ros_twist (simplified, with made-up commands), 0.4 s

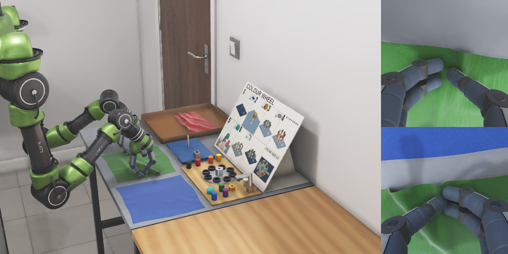R 465 -100 15, -1 0 -100, -100 5 1, 0, tips 0 -6 143, 12 7 145, -12 6 145. L 469 96 17, -1 0 -100, 100 2 -1, 4, tips 0 11 145, 12 -10 146, -12 -10 146. Base. Camera 14 -1817 972, 32 86 -40, 93 -36 -2

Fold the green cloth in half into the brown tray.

right_twist: {linear: {x: -0.019, y: 0.002, z: -0.003}, angular: {x: 0.00, y: 0.00, z: 0.00}}
right_gripper: {position: 0.012}
right_thumb: {thumb_x: 0.000, thumb_y: -0.014, thumb_z: 0.006}
right_index: {index_x: 0.000, index_y: 0.011, index_z: 0.003}
right_middle: {middle_x: 0.000, middle_y: 0.011, middle_z: 0.003}
left_twist: {linear: {x: -0.002, y: 0.001, z: 0.003}, angular: {x: 0.00, y: 0.00, z: 0.00}}
left_gripper: {position: 0.019}
left_thumb: {thumb_x: 0.000, thumb_y: 0.008, thumb_z: 0.001}
left_index: {index_x: 0.000, index_y: -0.004, index_z: 0.000}
left_middle: {middle_x: 0.000, middle_y: -0.004, middle_z: 0.001}
cmd_vel: {linear: {x: 0.000, y: 0.000}, angular: {z: 0.000}}
